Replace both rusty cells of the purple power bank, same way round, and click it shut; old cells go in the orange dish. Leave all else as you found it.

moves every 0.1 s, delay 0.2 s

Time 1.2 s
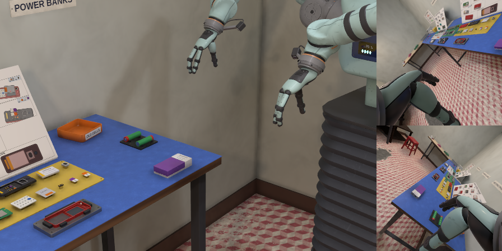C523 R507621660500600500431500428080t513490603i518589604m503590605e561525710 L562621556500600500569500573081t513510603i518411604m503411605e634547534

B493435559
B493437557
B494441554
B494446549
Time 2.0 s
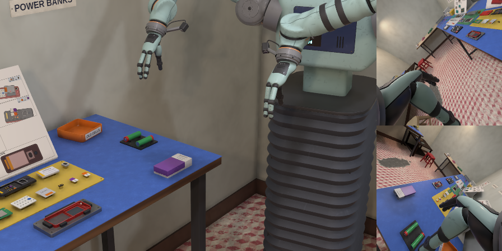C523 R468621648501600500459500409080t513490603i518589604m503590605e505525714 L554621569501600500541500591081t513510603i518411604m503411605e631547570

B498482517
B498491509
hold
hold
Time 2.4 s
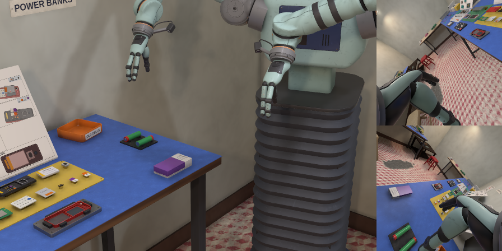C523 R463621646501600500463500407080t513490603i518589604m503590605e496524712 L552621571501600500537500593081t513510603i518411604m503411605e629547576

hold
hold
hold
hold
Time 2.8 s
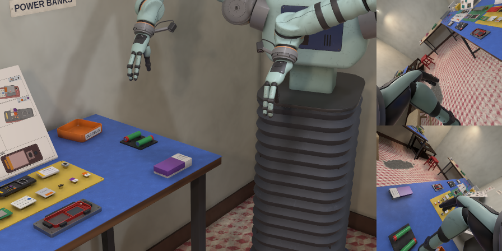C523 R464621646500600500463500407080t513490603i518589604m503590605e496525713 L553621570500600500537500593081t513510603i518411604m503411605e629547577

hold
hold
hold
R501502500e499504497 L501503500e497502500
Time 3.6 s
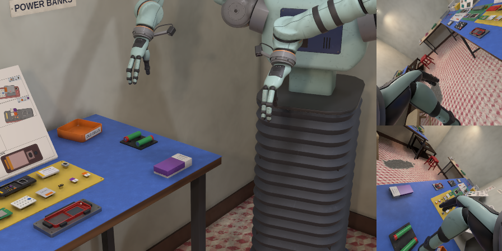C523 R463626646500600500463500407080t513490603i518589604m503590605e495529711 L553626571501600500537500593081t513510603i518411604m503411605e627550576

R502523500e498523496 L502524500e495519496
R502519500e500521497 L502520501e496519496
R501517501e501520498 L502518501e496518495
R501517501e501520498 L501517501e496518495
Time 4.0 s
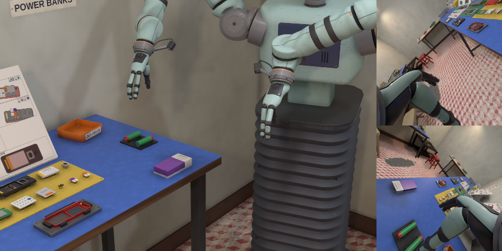C523 R464637645501600501463501407080t513490603i518589604m503590605e495539710 L553637570501600501537499593081t513510603i518411604m503411605e626558574

R502517501e501521499 L501517501e496518495
R501518500e500522499 L501517500e496517495
R500520499501500499500e498522495 L501517501e496517495
R500525498502500499500e495522489 L502517501e496518495
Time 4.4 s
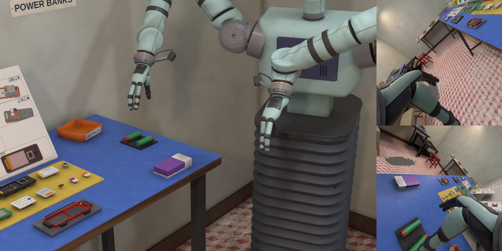C523 R463646645500600501463501407080t513490603i518589604m503590605e496548709 L553646570501600501537499593081t513510603i518411604m503411605e624566572

R500527497503500499500e494522486 L502516501e497517495
R500525497503500499500e495522487 L501515501e497516495
R500519498502500499500e500520490 L501510501499500500500e498514496
R501510500e501513494 Le499507499
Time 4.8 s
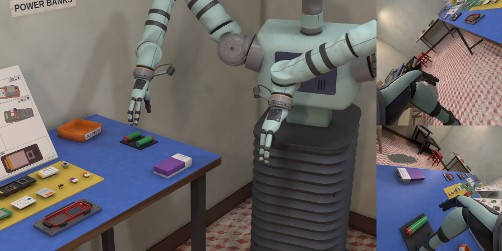C523 R463658644502600505463506407080t513490603i518589604m503590605e494557705 L553654570501600501537499593081t513510603i518411604m503411605e623573570

Re500505497 L502498502
hold
hold
hold
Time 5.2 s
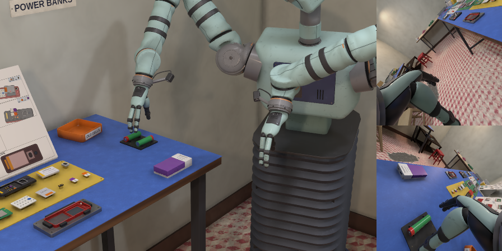C523 R463661644503600506463506407080t513490603i518589604m503590605e496560704 L553654571501600500537500593081t513510603i518411604m503411605e623574570

hold
Lt504498501i500498499
Lt528480501i501489495m500493499
Lt548454491i502481490m500482495
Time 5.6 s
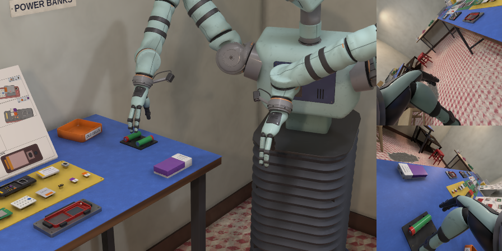C523 R463661644503600506463507407080t513490603i518589604m503590605e495561704 L553655571501600500537500593081t513510603i518411604m503411605e623575570

R501499501 Lt545432474i504472480m500473490
Lt514425461m500474487
Lt488442467m500479486
hold
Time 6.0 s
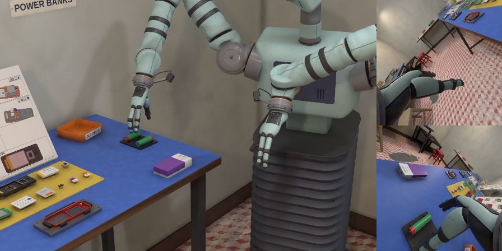C523 R463661644503600506463507407080t513490603i518589604m503590605e495561704 L553655571501600500537500593039t565435575i521385588m503381594e623575570

Lt491490494i499500500m500496496
Lt495504505i495518513m500517512
Lt493517510i493545522m500558516
Lt485528510i494565516m501583489
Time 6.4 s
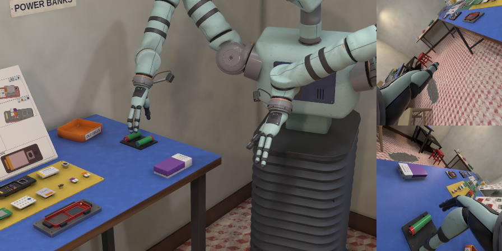C523 R463661644503600506463507407080t513490603i518589604m503590605e495561704 L553655571501600500537500593021t551416565i520388590m503377591e623575570

Lt476536501i497553505m502568465
Lt476532495m502533463
Lt483522496m501508481
Lt491511497i500504499m500502494
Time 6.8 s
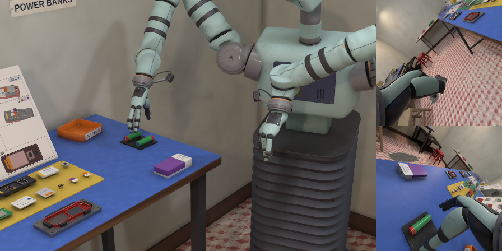C523 R463661644503600506463507407080t513490603i518589604m503590605e495561704 L553655571501600500537500593000t528451572i514453606m505462572e623575570

Lt496505498i500504499m500501495
Lt498502498i501504499
L499500504502499502500i501504499e499500500
L496501510507497504500e498501500
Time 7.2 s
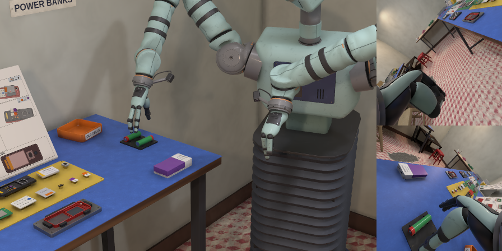C523 R463661644503600506463507407080t513490603i518589604m503590605e495561704 L553655571501600500537500593000t519462568i514458605m505464563e623575570

L492501516512494506500e497502500
L488501522517492508500e496503500
L483500529522489510500e495503500
L479496536527486512500i500499500e493503501
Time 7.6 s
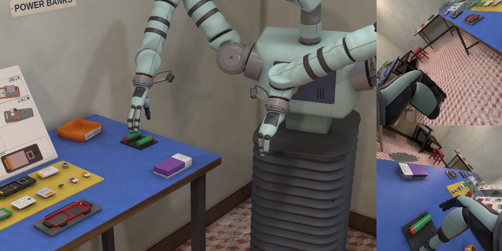C523 R463661644503600506463507407080t513490603i518589604m503590605e495561704 L547656580489597521528483595000t518462568i515460604m505464563e622575570

L475492542532482514500e494504500
L471486547538478514500i499500500e493505500
L466477548544474514500e492505501
L461466547549470514500e491506501
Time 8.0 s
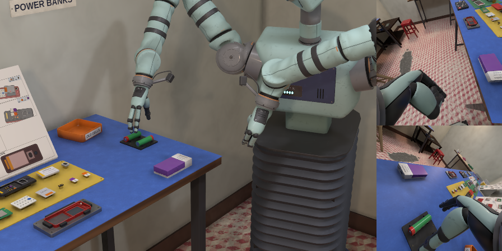C523 R463661644503600506463507407080t513490603i518589604m503590605e495561704 L536652597463576553511447584000t518463568i515460604m505464563e618576571

L459457543553467512500e491508500
L457448536558464510500e490507501
L456440524563462508500e489509501
L457437511568462507500e490510500
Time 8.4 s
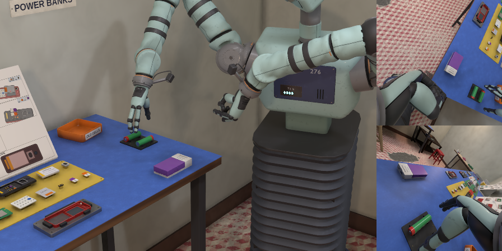C523 R463661644503600506463507407080t513490603i518589604m503590605e495561704 L515633616422516560497402522000t518463568i514460604m505464563e614577573

L460438496570462505500i500499500
L465441482572463504500
L471450471574464504500
L478461462573465503500e490510502
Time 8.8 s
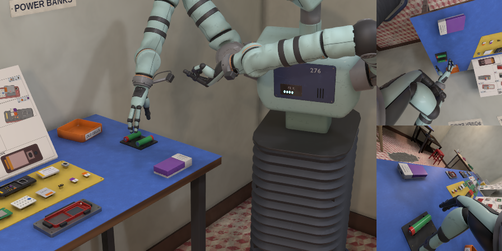C523 R463661644503600506463507407080t513490603i518589604m503590605e495560703 L495605613403475496520433429000t518463568i515460604m505464563e609579574

L485474457571466504500e489508504
L492485456568467505500e489508504
Re497499498 L498497459564468505500e489508504
L504507464559468506500e488509504
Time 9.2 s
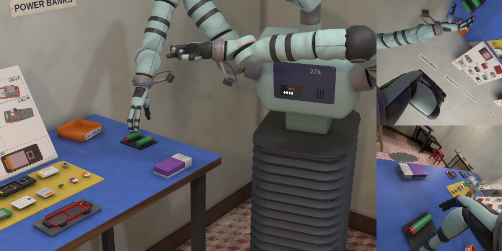C523 R463661644503600506463507407080t513490603i518589604m503590605e495560704 L488594592424512436564526428000t518463568i514459604m505464563e604582575

Re499502499 L509514471553469505500e489508505
L513517477547470504500e491505504
L515519483541472503500e490505505
L515517490534475502500e492503505
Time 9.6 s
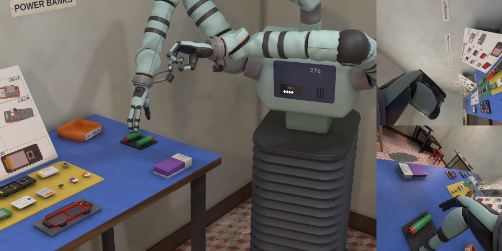C523 R463661644503600506463507407080t513490603i518589604m503590605e495561703 L492602579452562438578563503000t518463568i514459604m505464563e600585577

L515516495528478501500e492503505
L514514498523480500500
L512511499518484499500
L510508500513488499500
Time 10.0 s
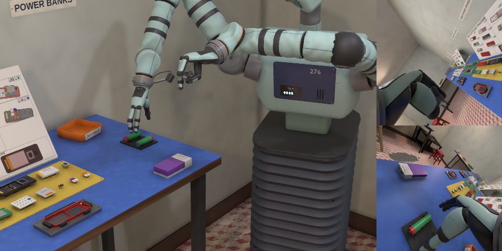C523 R463661644503600506463507407080t513490603i518589604m503590605e495561704 L498610576468585459565552556000t518463568i514459604m505464563e598586579

L508505500508492499500
L505502501504496500500
hold
hold
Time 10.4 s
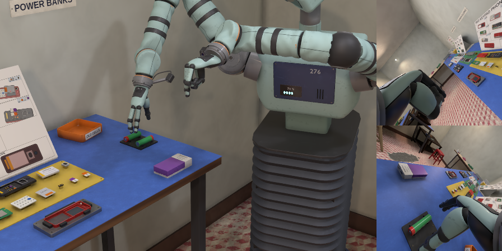C523 R463661644503600506463507407080t513490603i518589604m503590605e495561704 L501614576473591467557542570000t518463568i514459604m505464563e597587579

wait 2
L502498501
L503497502
hold
L502497501
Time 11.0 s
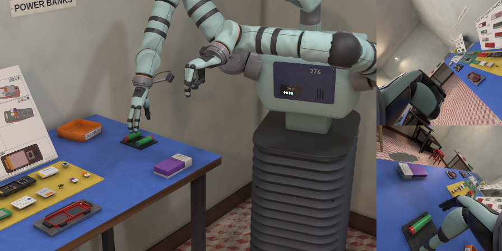C523 R463661644503600506463507407080t513490603i518589604m503590605e495561704 L502614576473591467557542570000t518463568i514459604m505464563e597586579

hold
hold
R506498491500492500500t500502501i500498501m500497500 L500509507500503500500
R512497480500483501500t500505501i500495501m500495500 L499520514500507500500
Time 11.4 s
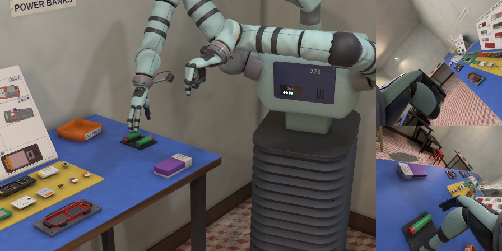C523 R463661644503600506463507407080t513490603i518589604m503590605e495561704 L502613577473591467557542570000t518463568i514459604m505464563e597586579

R517497471499476501500m500495500e481514498 L497530520500509500500
R521498463498471500500t500506500i500495500m500495500 L495538526500511500500
R522500460498468500500t500502500i500499500m500499500 L495542528500512500500
R523501458498467500500t500510501i500494501m500497500 L496543527500512500500
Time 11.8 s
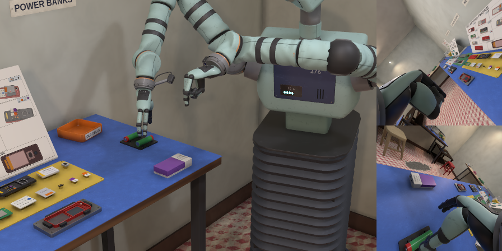C523 R470661631500600506497506400076t513495604i518583605m503584605e488566702 L499627585469591471566542562000t518463568i514459604m505464563e596593578

R525502457497466499500t500501500i500498500 L496544526500512500500
R526504458497465498500t500507501i500496501e456564487 L496544525500511500500e492526503
R521504463497470499500t500497499i500501499 L496540523500510500500e492523505
R514504468497476500500 L497536521500509500500e494523504
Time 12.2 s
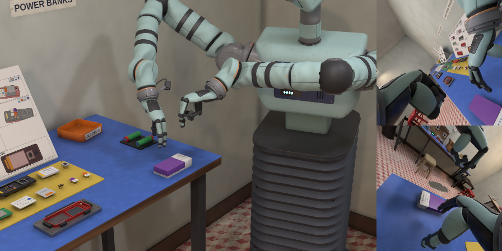C523 R481663612499600503548503413067t513500605i518579606m503581605e472584695 L497647597465591477576542549000t518463568i514459604m505464563e592605578

R513504473498479500500 L498531518500508500500e496520504
R515504477499481500500t500498500i500501500 L499524513500506500500e497517503
R514499484499488500500i500503500 L500517512501505500500e496512505
R507498494500495501500
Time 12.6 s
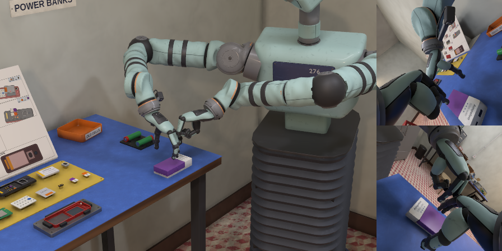C523 R487666599501600500576499435070t513498604i518580605m503581605e461617686 L495663605462590481581543539000t518463568i514459604m505464562e590614579

R502498501500499501500 L501498502
L501498502
Rt500501500
R501504501t500502500 L501503500
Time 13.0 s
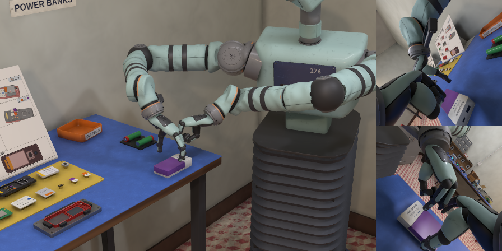C523 R488665598500600500577500437071t513498604i518581605m503581605e461619683 L495663605462591481582542539000t518463568i514459604m505464562e590615580

R501511501t500510501i500494501m500497500 L501511500
R500513501t500502500i500498500 L502515501501501500500
R500510501t500507500i500496500 L502514501
R501508502t501516499i500491500m500494500 L502512501
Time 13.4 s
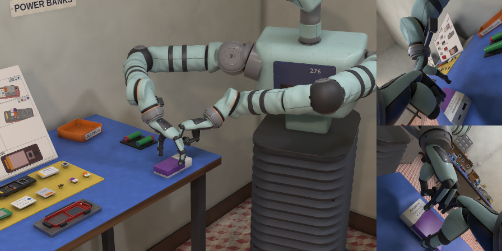C523 R487670598500600500577500437062t513503605i518578606m503579605e461621683 L494668605462591482582542538000t518463568i514459604m505464562e590618580

R501508502t500501500i500501500m500499500 L502510501
R501505501t500493500i500503500 L501507501i500498501
Rt500489499i500504499 Li499498501
Rt500494499i500501499
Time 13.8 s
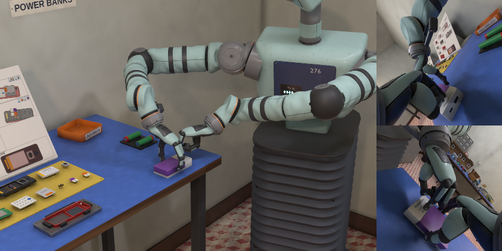C523 R488674599500600500577500437060t513504605i518577606m503577605e461622683 L495671606461590482582543538000t518463568i514457605m505464562e590622581

Rt500499500i500501500m500499500 Li500501500
Rt500506500i500495500m500495500 L499506499i501503499
Li501504499
Rt500505500m500495500
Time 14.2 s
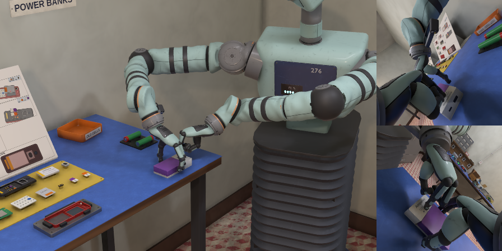C523 R487674599500600500577500437062t513502604i518577605m503576605e461623683 L495672606461590482582543538000t518463568i514458605m505464562e590622581

Rt500505500i500499500m500501500
Rt500505500i500501500m500501500 Li500504499
Rt500505500
Rt499500500
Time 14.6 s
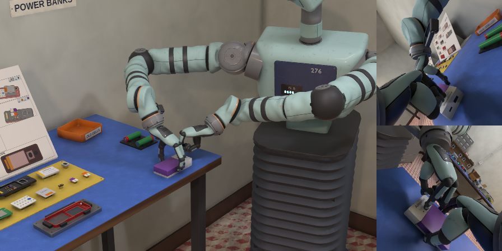C523 R487674599500600500577500437053t513508604i518574605m504575605e461623683 L495672606461590482582543538000t518463568i514459605m505464562e590622581

Rt500513499i500489500m500495500
Rt502526495i500480499m500490499
Rt503535491i499475497m500486498
Rt503534490
Rt503535489i499475495m500486497
hold
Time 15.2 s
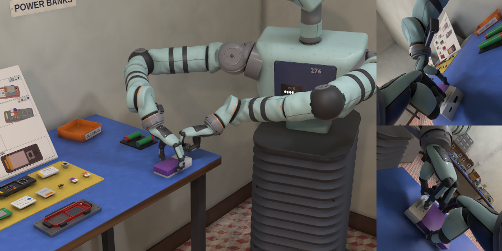C523 R487674599500600500577500437048t513511605i517572605m503573605e461623683 L495672606461590482582543538000t518463568i514459605m505464562e590622581

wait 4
R501497500
hold
hold
R500494500
R499492499
R499492499
R499493499 L500505500e497499502
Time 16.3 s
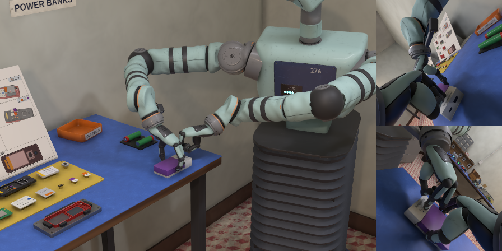C523 R487672598500600500577500437048t513511605i517572605m503572605e461622683 L495672606461590482582543538000t518463568i514459605m505464562e590622581

R499491499 L500499500
R499488499 L502492501
R500485499 L507484503
R501484499 L515478506
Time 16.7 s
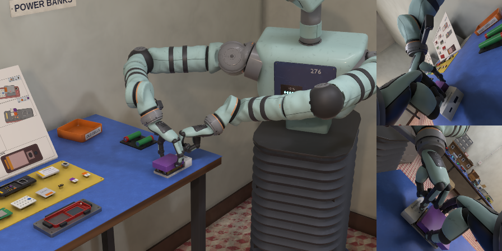C523 R486669598500600500577500437048t513511605i517572605m503572605e461620683 L495671605462591483582542538000t518463568i515461604m505464562e590620580

R502489500 L524481511i500499500e507489492
L530486514e508491492
L526489512
L519492508
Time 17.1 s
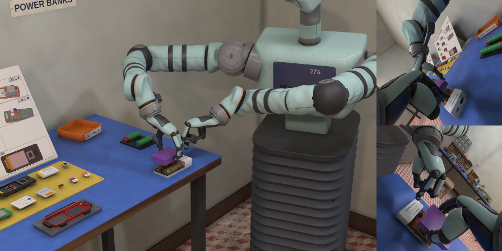C523 R486664597500600500577500437048t513511605i517572605m503572605e461619682 L504663610462591483582542538000t518463567i515462604m505464562e593615576

L510496505
L504498502
hold
hold
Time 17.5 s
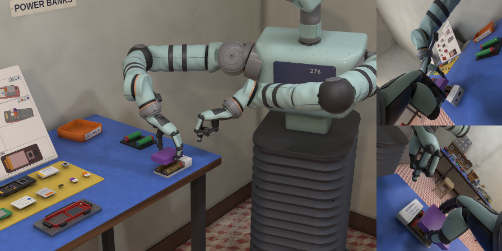C523 R486665597500600500577500437048t513511605i517572605m503572605e461619682 L509661612462591483582542538000t518463567i515462604m505464562e595615575

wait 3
R502499501
hold
R502498501
hold
hold
R495498493 L508497497
R487498484 L515494493
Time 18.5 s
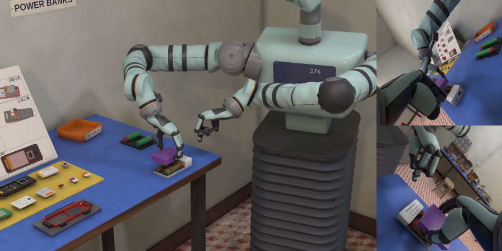C523 R486665597500600500577500437048t513511605i517572605m503572605e461619682 L509661612462591483582542538000t518463567i515462604m505464562e595615575

R481499476 L521492490
R476499471 L523491488e518492486
R474499469 L520492490e515492489
R475501470500500501500 L515494494e511495492
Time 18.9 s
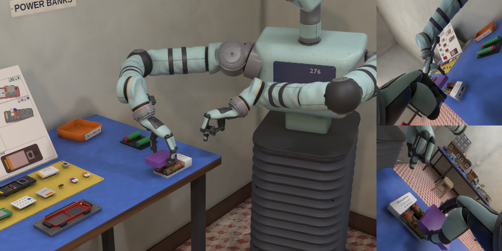C523 R479665589500600500577500437048t513511605i517572605m503572605e461623672 L515659609462591483582542538000t518463567i515462604m505464562e602613570

R481508477 L509496497
R488515485
R494517493
R499516499
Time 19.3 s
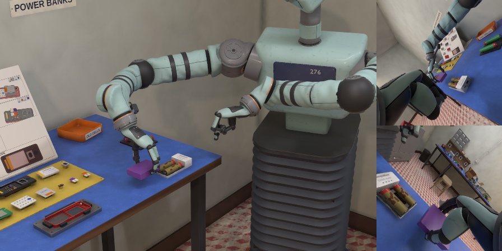C523 R470668577501600501578500437048t513511605i517572605m503572605e463627660 L521657606462591483582542538000t518463567i515462604m505464562e605611567

R501512501
R501507501t502528493i500482498m500491499
R501503501t500510499i500494500m500497500
Rt500499500i500501500m500501500
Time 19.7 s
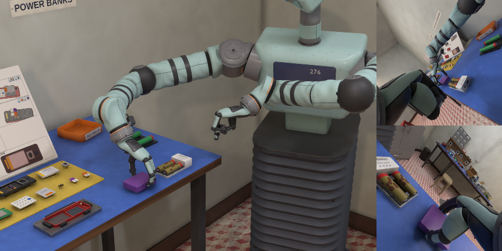C523 R468675575500600500577500437048t513511605i517572605m503572605e464630659 L520657606462591483582542538000t518463567i515462604m505464562e605611567

Rt500499500i500501500m500501500
Rt500499500i500502500m500502500
Rt500498500i500502500m500502500
Rt500494500i500505500m500505500
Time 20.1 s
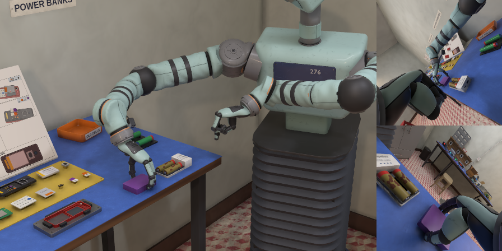C523 R468675575500600500577500437054t513508605i517575605m503575605e464630659 L520657606462591483582542538000t518463567i515462604m505464562e605611567

Rt500488499i500509500m500510500
Rt500491500i500506500m500507500
Rt500495500i500502500m500502500
Ri500497500m500498500
Rt500501500m500497500
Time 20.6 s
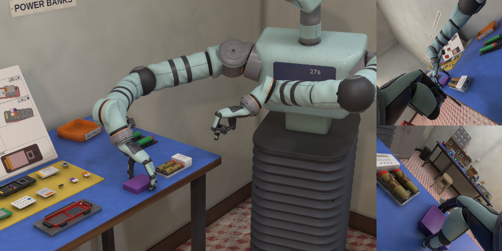C523 R468676575500600500577500437071t513498604i517581605m503582605e464630659 L520657606462591483582542538000t518463567i515462604m505464562e605611567

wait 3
R502490501
R503483503
R507481508
R511482512
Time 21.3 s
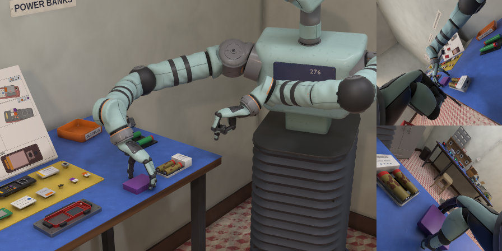C523 R468673576500600500577500437068t513499604i517579605m503580605e463629660 L520657606462591483582542538000t518463567i515462604m505464562e605611567

R511485512
R509489510
R506494506
hold
